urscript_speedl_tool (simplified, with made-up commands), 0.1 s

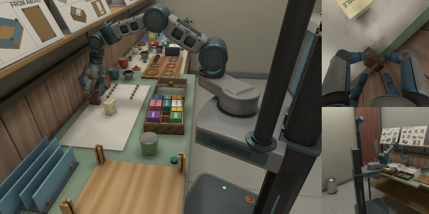R -357 513 980, -28 96 4, -94 -28 18, 66, tips 0 -42 158, 42 0 157, 0 43 158, -43 0 157. Base. Camera 600, -1 54 84, 100 2 0

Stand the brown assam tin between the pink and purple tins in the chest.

speedl(in_tool([0.001, -0.015, 0.043, 0.15, -0.01, -0.01]), a=5)
rq_move(171)
set_thumb([0.000, 0.060, 0.000])
set_index([-0.060, 0.000, 0.000])
set_middle([0.000, -0.060, 0.000])
set_ring([0.060, 0.000, 0.000])
set_base([0.000, 0.000, 0.00])
